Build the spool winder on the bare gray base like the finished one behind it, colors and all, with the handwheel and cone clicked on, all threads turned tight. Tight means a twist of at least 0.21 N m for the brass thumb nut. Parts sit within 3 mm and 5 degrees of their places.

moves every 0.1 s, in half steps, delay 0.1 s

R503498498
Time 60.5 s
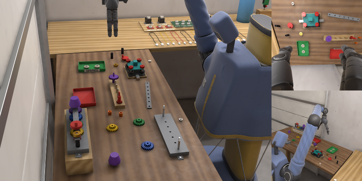C530 R472656679500600500511500401152t500408677i515590678m485590678e570588735

B500504501
B499513502
B498525504
B498536506
B497547508
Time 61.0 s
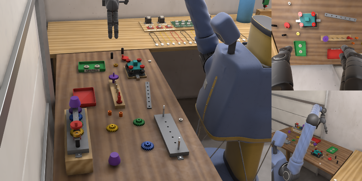C530 R473656673501600500512499401152t500408677i515590678m485590678e570588729

B496555510
B496560511
R503496501 B496563511
B495564511
B495561511
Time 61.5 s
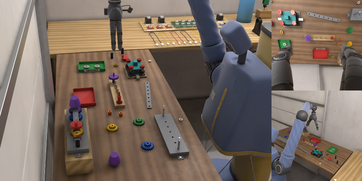C530 R479656633501600500516500401152t500408677i515590678m485590678e574588697

B496556510
B497549509
B498539507
B499527505
B499515503
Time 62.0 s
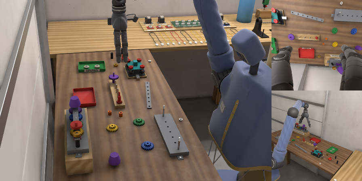C530 R485656601500600500519500402152t500408677i515590678m485590678e578588667

hold
hold
hold
hold
hold
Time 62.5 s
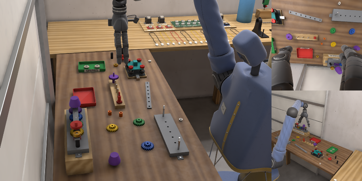C530 R486656599501600500519500402152t500408677i515590678m485590678e579588662

hold
hold
hold
hold
hold
Re490498507
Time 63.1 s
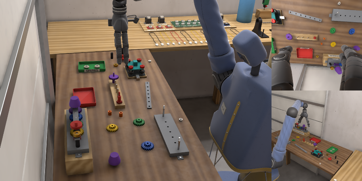C530 R486656599501600500519500402152t500408677i515590678m485590678e579588662

R503498498
Re485496514
R503500498e484494515
Re483490518
Re482490519
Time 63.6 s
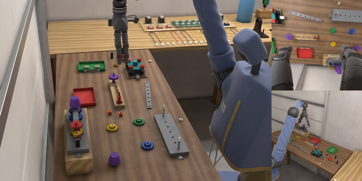C530 R486656599501600500519500402152t500408677i515590678m485590678e577587665

Re479490523
Re478490524
R502500499e478488524
Re478486524
Re476484525
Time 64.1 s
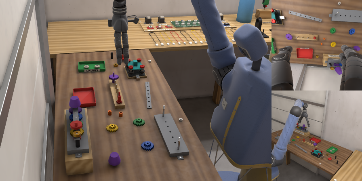C530 R486656599501600500519500402152t500408677i515590678m485590678e573583671

Re474484526
Re474484526
Re473482527
Re471480526
Re471480526
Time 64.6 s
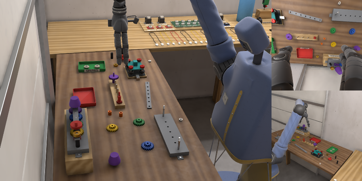C530 R486656599501600500519500402152t500408677i515590678m485590678e568578677

Re471480526
Re472480523
Re472480523
Re473480520
Re474480519
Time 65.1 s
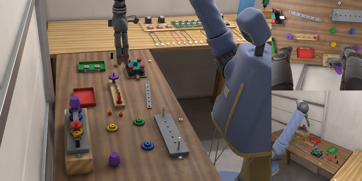C530 R486656599500600500519500402152t500408677i515590678m485590678e561572684

Re473480517
Re473480517
Re473480517
Re474480515
Re474480515
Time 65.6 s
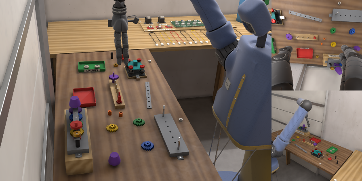C530 R486656599500600500519500402152t500408677i515590678m485590678e555565688

R502498499e474480512
Re474480512
Re474480512
Re476480511
Re478480510
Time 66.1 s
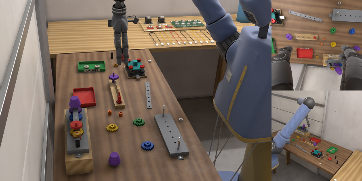C530 R486656599500600500519500402152t500408677i515590678m485590678e550559692

Re477480508
Re477480508
Re475482509
Re476480506
R503498498e477478505
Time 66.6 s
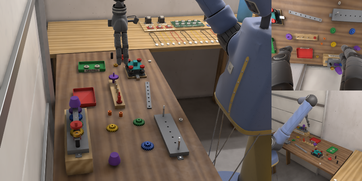C530 R486656599500600500519500402152t500408677i515590678m485590678e544553694

Re477480505
Re477482505
Re477482505
Re479480504
Re478480503
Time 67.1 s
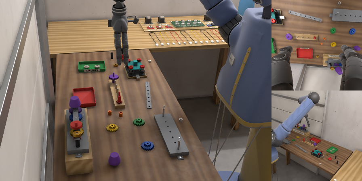C530 R486656599501600500519500402152t500408677i515590678m485590678e539546695

Re476482504
Re478480503
Re479478501
Re478480500
Re478482500
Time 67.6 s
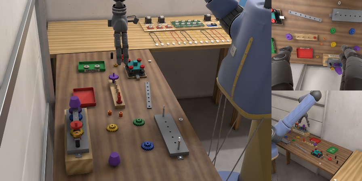C530 R486656599501600500519500402152t500408677i515590678m485590678e534540695

Re479484501
Re481486500
Re484488501
Re486490500
Re487492499
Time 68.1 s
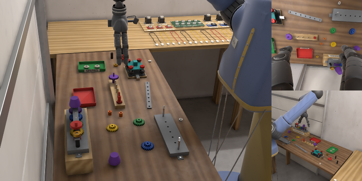C530 R486656599501600500519500402152t500408677i515590678m485590678e530534695

R503496498e487494499
Re488494500
Re490494499
Re490496499
hold
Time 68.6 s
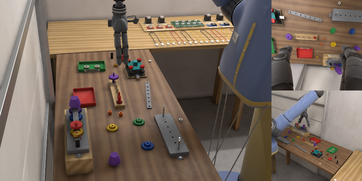C530 R486656599501600500519500402152t500408677i515590678m485590678e528531695

Re493498500
hold
R503494498
hold
hold
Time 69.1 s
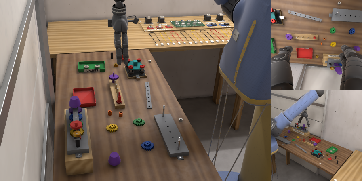C530 R486656599500600500519500402152t500408677i515590678m485590678e527530695

hold
R502498499
Re492502498
Re489498498
R503498498e486494497
Re486492497
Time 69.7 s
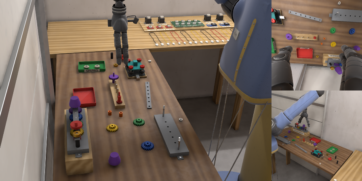C530 R486656599501600500519500402152t500408677i515590678m485590678e526529695

Re484490498
Re482488498
Re481484496
Re480484494
Re478486495
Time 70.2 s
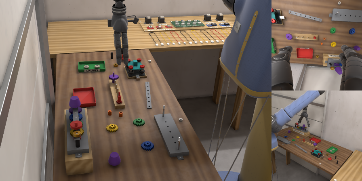C530 R486656599501600500519500402152t500408677i515590678m485590678e522525694

Re481488496
Re483488497
Re483490497
Re486492497
R503496498e489496498
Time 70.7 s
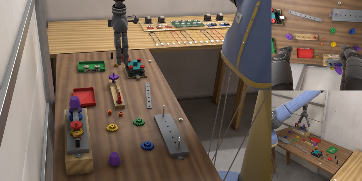C530 R486656599501600500519500402152t500408677i515590678m485590678e518520692

hold
hold
hold
hold
hold
R499510510500486500500t500505500i500495500m500495500e485526514
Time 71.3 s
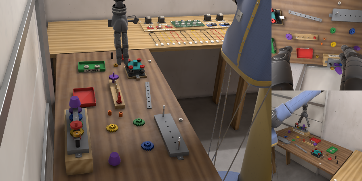C530 R486656599500600500519500402152t500408677i515590678m485590678e517519692

R496528524500468500500t500512500i500488500m500488500e478546529
R494550542500448500500e475560542
R491566556500432500500t500510499i500490499m500490499e475570552
R489576564500422500500t500507499i500489499m500489499e481562548
R489582567501418502500t500507500i500489500m500489500e489544538
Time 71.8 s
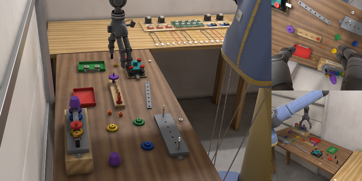C530 R484666607501600500553499415134t500421677i515577678m485577678e512530701

R490580566501416502500t500506500i500488500m500488500e494536530
R490580566501416502500t500507500i500487500m500487500e494534530
R490578566500418500500t500507500i500488500m500488500e494536530
R489576564500420500500t500508500i500488500m500488500e494540530
R491570556501428502500t500508500i500488500m500488500e491568549
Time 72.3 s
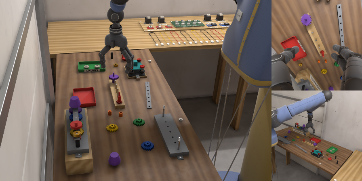C530 R480689626501600500597499478105t500431677i515559678m485559678e510540710

R492558543499442503500t500509500i500488500m500488500e491592563
R496544527500466500500t500509500i500488500m500488500e491590556
R500530512t500510500i500488500m500488500e492570536
R504514499501498502500t500510500i500488500m500488500e494540513
R504502495t500511500i500488500m500488500
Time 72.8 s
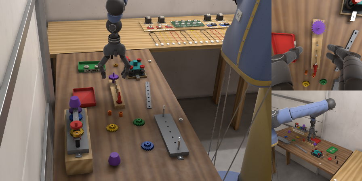C530 R478705636501600500598499521075t500444677i515542678m485542678e508559722

Rt500512500i500488500m500488500
Rt500512500i500488500m500488500
Rt500512500i500489500m500489500
Rt500512500i500495500m500495500
Rt500512500i500496500m500496500
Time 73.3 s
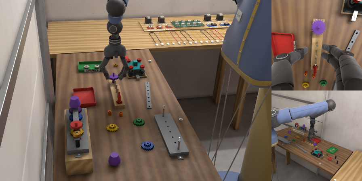C530 R478705636500600501598500521040t500462677i515524678m485524678e508560722

Rt500512500
Rt500503499i500496499m500496499
R504494495t500510496i500490497m500490497
Rt500503499i500498499m500498499
Rt500513496i500493497m500493497
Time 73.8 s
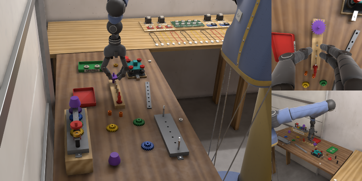C530 R478705636500600500598500521020t500475676i515518677m485518677e508560722

R503496498t500499502i500505502m500505502
Rt500502500i500499500m500499500
R503502498t500495503i500506502m500506502
R504522499e494540509
R504542502e491570520
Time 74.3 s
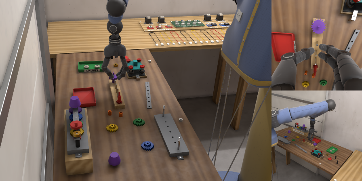C530 R478705636500600500598500521013t500481675i515516677m485517677e508560722

R504548502e493578522
R503542501e495568518
R503534498e494550506
R503526498
R503518498
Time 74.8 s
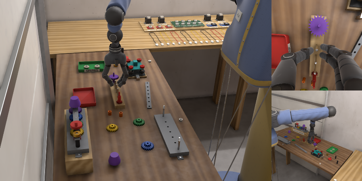C530 R478717636500600500598500521019t500479677i515520678m485520678e506576725

R502512499
R502506499
hold
hold
Rt500501500
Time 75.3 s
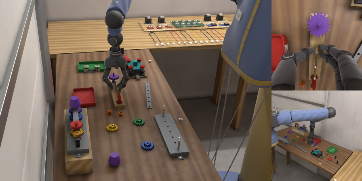C530 R479720636500600500598500521019t500479677i515520678m485520678e505579725

R502496499t500505500i500496500m500496500
hold
Rt500505500i500496500m500496500
Rt500505500i500496500m500496500
Rt500505500i500496500m500496500
Rt500505500i500496500m500496500
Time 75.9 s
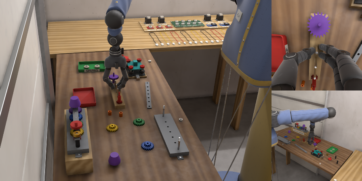C530 R479720636500600500598500521009t500485677i515516678m485516678e505579725

R502496499t500505500i500496500m500496500
Rt500504500i500496500m500496500
Rt500499500i500501500m500496500
Rt500499500i500501500m500496501
R502498499t500504499i500497499m500500499
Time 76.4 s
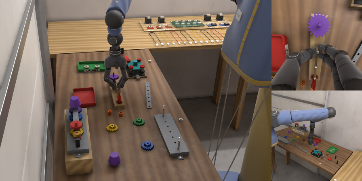C530 R478720636500600500598500521000t500490677i515513678m485510678e506579725

Rt500507497i500494498m500498498
Rt500508497
Ri500494498
Rt500505498
Ri500493498
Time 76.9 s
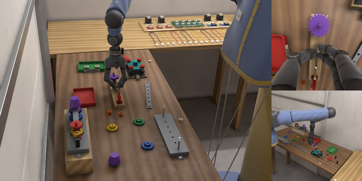C530 R478720636500600500598500521000t500492676i515513678m485508676e506579725

Ri500494498
Rt500502499i500497499
Rt500499500i500501500
Rt500498500i500502500m500502500
Rt500497500i500503500m500504500
Rt500496500i500504500m500505501
Rt500489500i500508500m500510501
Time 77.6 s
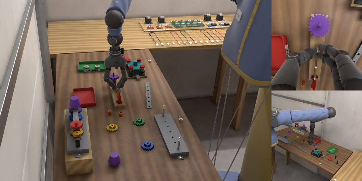C530 R478720636500600500598500521000t500490676i515515679m485509676e506579725

Ri500505500
Ri500502500m500507501
hold
hold
hold
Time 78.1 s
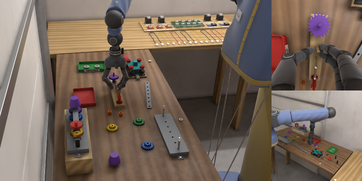C530 R478720636500600500598500521018t500479676i515520679m485519678e506579725

Rt500504500i500494499m500496500
hold
Rt500504500m500496500
Rt500504500i500495500m500496500
Rt500504500m500496500
Rt500504500i500496500m500496500
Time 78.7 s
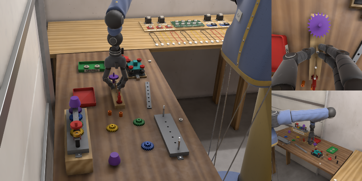C530 R478720636500600500598500521009t500484676i515514678m485515678e506579725

Rt500504500i500495500m500495500
Rt500504500
Rt500499500i500501500m500495500
Rt500502499i500498499m500500499
Rt500504498i500495498m500498499
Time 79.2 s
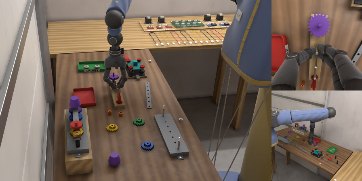C530 R478720636500600500598500521000t500487677i515511679m485509678e506579725

Rt500506498
Rm500498499
Ri500495498
Ri500494498
Rm500499500
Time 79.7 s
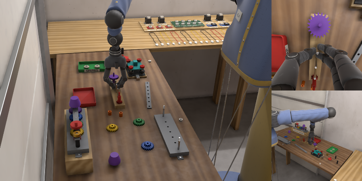C530 R478720636500600500598500521000t500489676i515511678m485507676e506579725

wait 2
R503484498
R503470498
R502460499
R504452495
R512438485e505468497
